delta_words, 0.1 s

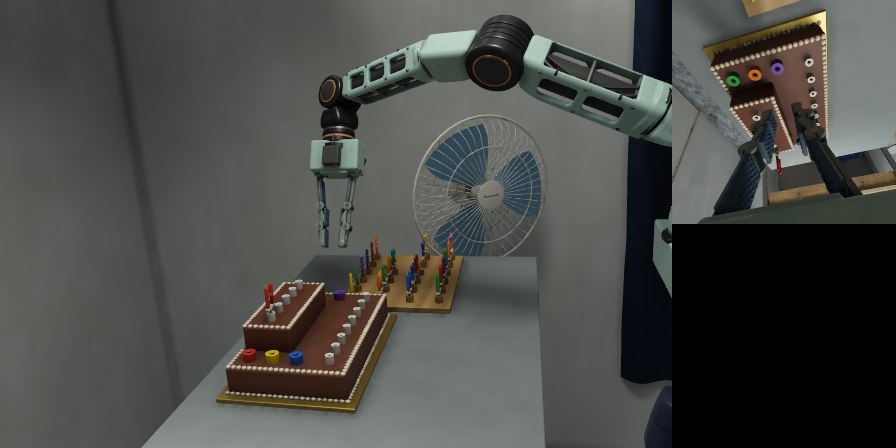R -35 355 1186, -13 90 -42, 96 1 -27, 24. Base. Camera 539, -2 27 96, 100 8 0

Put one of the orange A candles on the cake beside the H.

R right 27 down 14 away 44 tipaway 0
